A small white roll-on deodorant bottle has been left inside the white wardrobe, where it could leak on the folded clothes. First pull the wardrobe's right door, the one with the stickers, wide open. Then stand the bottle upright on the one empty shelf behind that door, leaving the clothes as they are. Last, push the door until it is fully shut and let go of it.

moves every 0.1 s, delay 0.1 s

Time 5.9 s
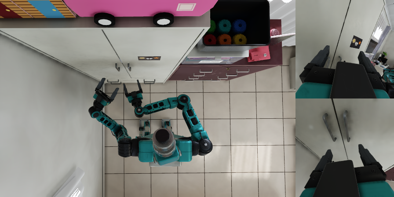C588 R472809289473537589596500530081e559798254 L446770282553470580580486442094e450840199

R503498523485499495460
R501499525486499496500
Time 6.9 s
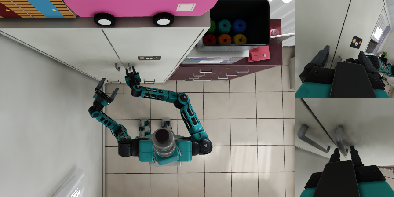C588 R470811311475562574595500532036e554790256 L446770282552470580580486442094e449840200

R501500500501500500464
hold
R500500500500500500500
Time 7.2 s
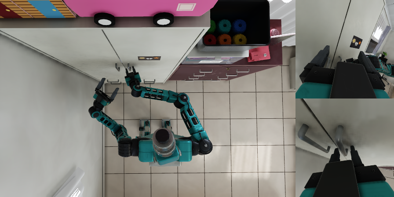C588 R470811311475562575595500532036e555790256 L446770282552470580580486442094e449840200

hold
hold
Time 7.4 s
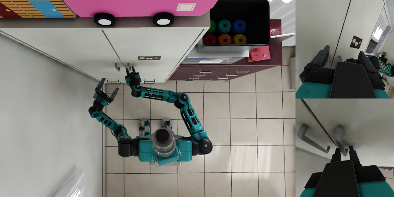C588 R470811312475562575595500532025e555790256 L446770282552470580580486442094e449840200

hold
hold
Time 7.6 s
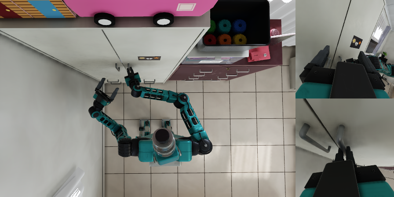C588 R469811311475562575595500532012e554790256 L445770282552470580580486442094e449840200

hold
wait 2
R502500498500499500500
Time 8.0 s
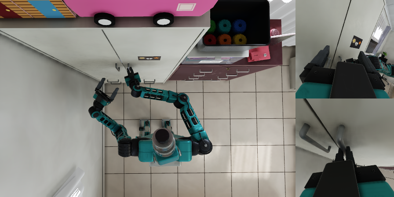C588 R469811311475562575595500532012e554790256 L445770282552470580580486442094e449840200

R501500493500497500500
R501500485500493500500
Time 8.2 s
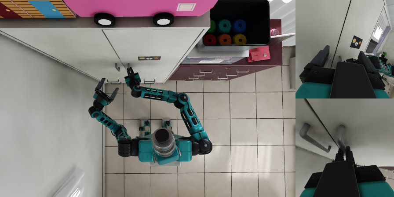C588 R469811311474562574594500533012e555790256 L445770282552470580580486442094e449840200

R503500475500489500500
R505500468500486500500
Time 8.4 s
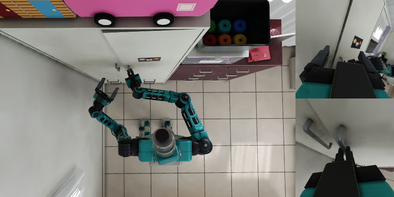C588 R470811307469561573592500539012e557791256 L446770282552470580580486442094e449840200

R507500464500484500500
R510500461500482500500
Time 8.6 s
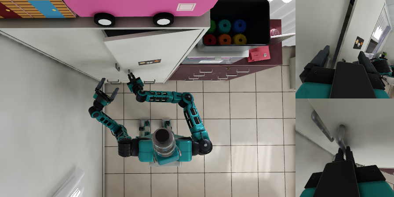C588 R471811299461561569587500549012e562794257 L445770282553470580580486442094e449840200

R512500459500482500500
R516500458500482500500
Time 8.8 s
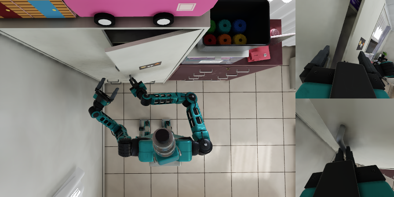C588 R474811290452561563580500560012e569797257 L445770282553470580580486442094e449840200

R519500457500482500500
R523500456500482500500
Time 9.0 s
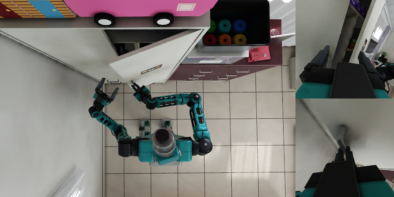C588 R478811281444561556571500570012e576799257 L446770282553470580580486442094e449840200

R527500457499482500500
R529500459499484500500
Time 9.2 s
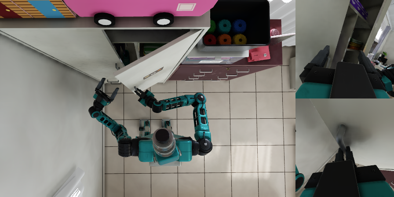C588 R483811272437561548561500580012e584801257 L446770282553470580580486442094e449840200

R531500462500486499500
R529500468500488500500
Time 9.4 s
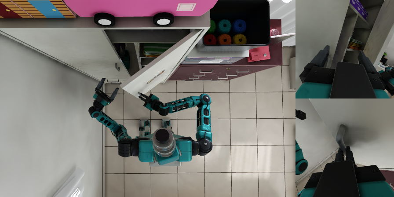C588 R490811263432561540551500586012e593802255 L446770282553470580580486442094e449840200

R524500475500491500500
R517500483500494500500
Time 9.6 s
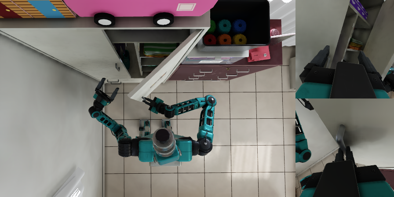C588 R497811257429561534543500590012e602802253 L446770282553470580580486442094e449840200

R510500489500496500500
R505500494
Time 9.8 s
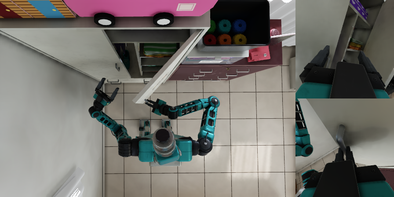C588 R500811254428561532540500592012e607802251 L446770282553470580580486442094e449840200

hold
R499500498
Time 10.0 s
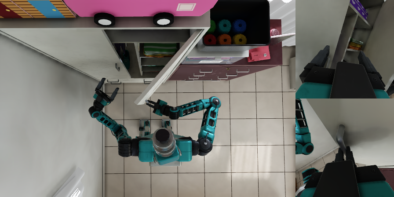C588 R501811253427561531539500592012e609801251 L446770282552470580580486442094e449840200

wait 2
L508495504497500502500
L518490508494500505500
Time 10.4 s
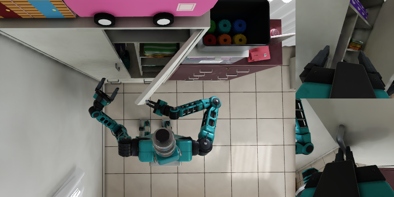C588 R501811253427561531539500592012e609801251 L446770282552470580580486442094e449840200

L529484513492501507500e480488519
L537479517491501508500e476482531
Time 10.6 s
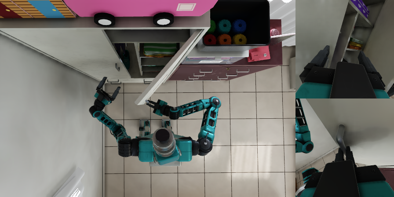C588 R501811253428561531539500592012e609801251 L450768284554476581581487443094e446839201

L541476518491500509500e475476539
L542475518492499509500e479471545
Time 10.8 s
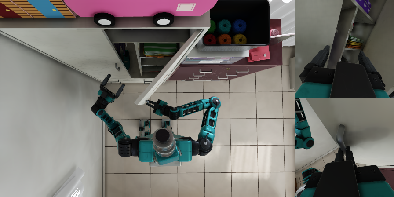C588 R501811253428561531540500592012e609801251 L458763288556485582581487443094e441835208

L543474519493499508500e487467550
L543473519495498507500e496464551
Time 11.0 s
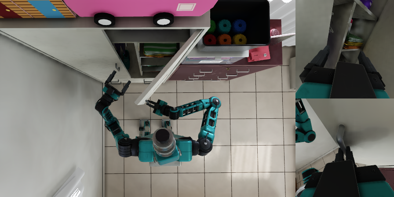C588 R501811253428561531540500592012e609801251 L467758292556494583582489444094e436829217

L542472520497498507500e506463551
L542473519497498507500e514462548
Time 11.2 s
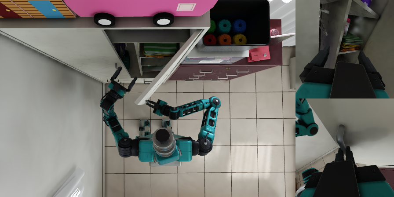C588 R501811253428561531540500592012e609801251 L476752296555500584583492445094e435821229

L541474518498497506500
L538475517499497505500
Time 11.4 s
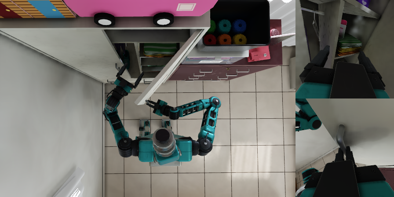C588 R501811253428561531540500592012e609801251 L485746301553505585585495447094e438813239

L530480513499498504500
L520486509500499503500
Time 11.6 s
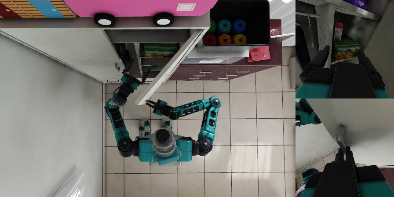C588 R501811253428561531540500592012e609801250 L494741305551508586586498449094e442805247

L510493504
hold
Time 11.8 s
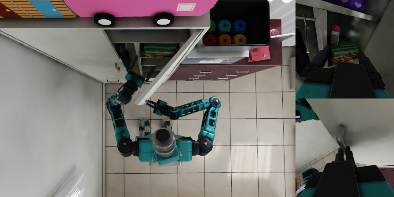C588 R501811253428561531540500592012e609801250 L499737307549509586587500450094e445801251

hold
hold
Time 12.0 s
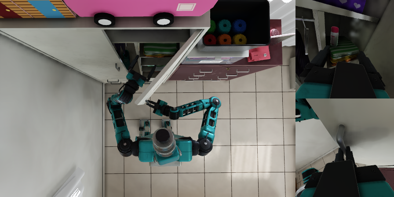C588 R501811253428561531540500592012e609801250 L499737308549509586587500450094e446800252

L504502507497499502468
L509503515495497503500
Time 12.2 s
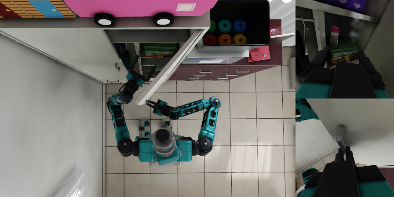C588 R501811253428561531540500592012e609801250 L499737308549510586587500450094e446800252

L512504520494497503500
L512505522492496504500
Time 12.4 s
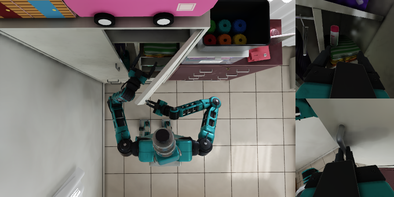C588 R501811253428561531540500592012e609801250 L502738312547515587588500452082e447798253

L512505523492496504500
L512505523492495504500
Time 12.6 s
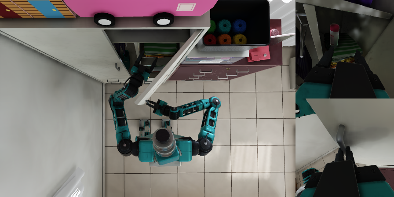C588 R501811253428561531540500592012e609801250 L505739317544522587589500455064e450794256

L510505523492494504500
L507505523491492504500
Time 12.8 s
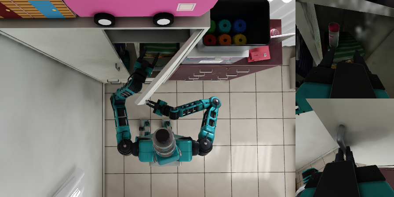C588 R501811253428561531540500592012e609801250 L507740323540529587591500459062e453790258

L503505523491490503500
L501504521493489503500
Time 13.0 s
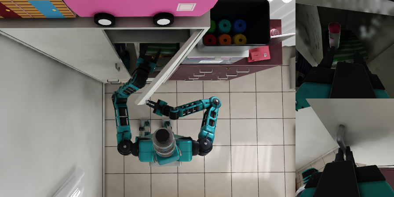C588 R501811253428561531540500592012e609801250 L509742328533536587594500465062e456786260

L498503515495490502500
L497501509497492501500
